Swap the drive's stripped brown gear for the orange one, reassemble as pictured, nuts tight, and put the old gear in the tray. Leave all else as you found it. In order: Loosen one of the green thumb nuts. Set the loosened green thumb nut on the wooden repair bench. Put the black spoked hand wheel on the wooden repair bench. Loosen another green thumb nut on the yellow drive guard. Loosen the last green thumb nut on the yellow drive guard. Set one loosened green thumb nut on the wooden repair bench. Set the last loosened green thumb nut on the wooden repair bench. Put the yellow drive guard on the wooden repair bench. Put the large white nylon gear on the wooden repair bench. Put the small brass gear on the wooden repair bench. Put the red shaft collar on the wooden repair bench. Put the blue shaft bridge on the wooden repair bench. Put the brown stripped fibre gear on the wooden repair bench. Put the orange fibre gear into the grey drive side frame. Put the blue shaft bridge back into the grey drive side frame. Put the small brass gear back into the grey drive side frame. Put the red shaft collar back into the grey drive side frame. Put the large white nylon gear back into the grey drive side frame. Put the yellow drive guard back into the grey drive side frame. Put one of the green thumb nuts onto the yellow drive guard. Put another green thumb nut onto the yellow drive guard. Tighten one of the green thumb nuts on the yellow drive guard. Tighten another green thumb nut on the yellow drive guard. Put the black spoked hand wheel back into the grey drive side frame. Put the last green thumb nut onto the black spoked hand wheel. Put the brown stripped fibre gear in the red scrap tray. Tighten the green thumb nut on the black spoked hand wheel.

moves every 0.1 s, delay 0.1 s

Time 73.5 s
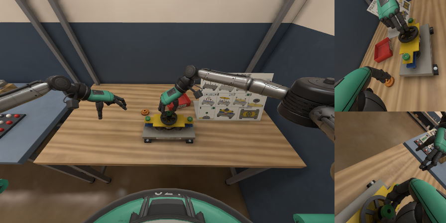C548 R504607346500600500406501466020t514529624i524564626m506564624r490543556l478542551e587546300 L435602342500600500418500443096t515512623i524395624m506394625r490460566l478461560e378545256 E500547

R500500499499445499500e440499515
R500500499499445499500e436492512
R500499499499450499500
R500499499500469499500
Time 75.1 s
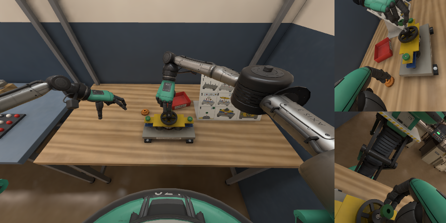C548 R504600346500600500474500403020t516529624i524564625m507564625r490543556l478542551e556542307 L435602342500600500418500443096t515512623i524395624m506394625r490460566l478461560e378545256 E500547

hold
R509499499500505500500 L508499500t500497501i500506501m500503500
R518499499500510500500 L517499501t500492501i500511501m500508500
R526499500500514500500 L525498501t500488501i500514501m500512500
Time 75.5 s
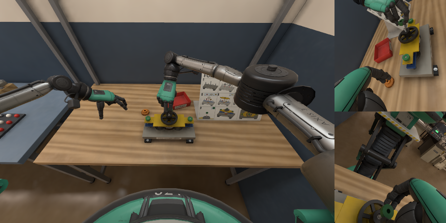C548 R507600346501600500470500405020t516529624i524564625m507564625r490543556l478542551e559542307 L437602342500600500418500443096t515511623i524398625m506395625r490460566l478461560e379545256 E500547

R531500500500517500500 L530498502t500489501i500512500m500512500
R537504500500521500500 L535498502t500488500i500511500m500512500
R542509500500524500500e551503485 L541498502t500488500i500511500m500512500
R546513500500527500500e553503479 L546497502t500489500i500511500m500512500
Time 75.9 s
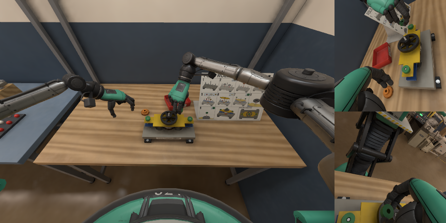C548 R520601346501600500446501416020t516529624i524564625m507564625r490543556l478542551e576543305 L450602343500600500418500443069t515496625i524414626m506410625r490460566l478461560e381549262 E500547

R550516500500530500500e552503476 L550497502t500489500i500510500m500512500
R551519499500531500500e550504471 L552498503t500490500i500505500m500507500
R551518499500530500500t501517495m499494498e545504469 L552497503i500504500m500505500
R550519499500530500500e540504467 L550497503t500498500m500503500
